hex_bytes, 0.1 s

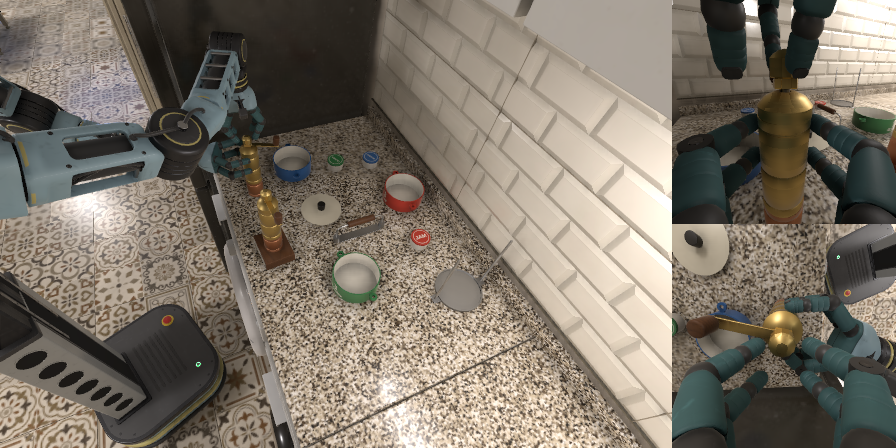R -211 605 758, 0 100 0, -94 0 -35, 33, tips 18 -25 131, 19 24 131, -19 24 131, -19 -24 131. L -208 680 740, 100 -1 0, 0 0 -100, 40, tips 18 28 130, 19 -28 130, -19 -28 131, -19 28 131. Base. Camera 813, 4 79 61, 100 -5 0

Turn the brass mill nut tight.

8088358027FF805532B56800800800800800800800800800800800800800800800800800800C61800800800800800800800800800800800800800800800
